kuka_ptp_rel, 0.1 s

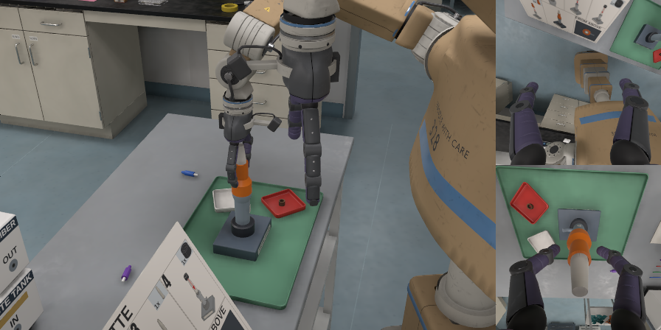R joints 117 25 -125 94 -65 22 87, 428 -254 189, 0 0 -100, 36 93 0, 60, tips 0 -38 146, 0 38 147. L joints 162 -2 -146 79 -60 80 -116, 369 177 481, 0 0 -100, 0 -100 0, 126, tips 0 75 146, 0 -74 147. Torso joints 587. Base. Camera 471 767 848, -5 -85 -53, -100 7 -2

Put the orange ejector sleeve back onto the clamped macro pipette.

R: PTP_REL {A1 0.41, A2 0.37, A3 0.45, A4 1.35, A5 -0.29, A6 -0.22, A7 0.88}
R: GRIP(59.6)
